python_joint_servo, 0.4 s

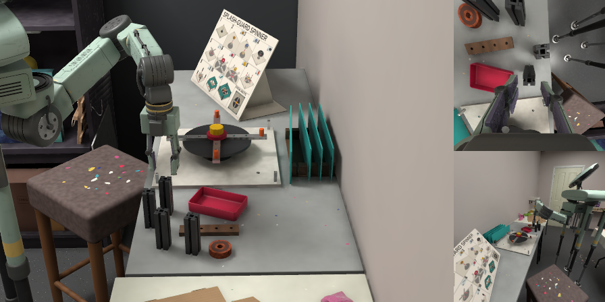R joints -31 108 71 131 -116 -92 25, 479 -212 130, 0 0 -100, -78 62 0, 43. Torso joints 618. Base. Camera -73 -1501 908, 44 77 -47, 86 -50 -2
arm.servo_j([-0.536, 1.889, 1.233, 2.285, -2.028, -1.605, 0.433])
arm.gripper.move(0.043)
torso.move(0.618)
base.move(0.000, 0.000, 0.000)

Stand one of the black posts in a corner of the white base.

arm.servo_j([-0.535, 1.882, 1.241, 2.287, -2.022, -1.599, 0.433])
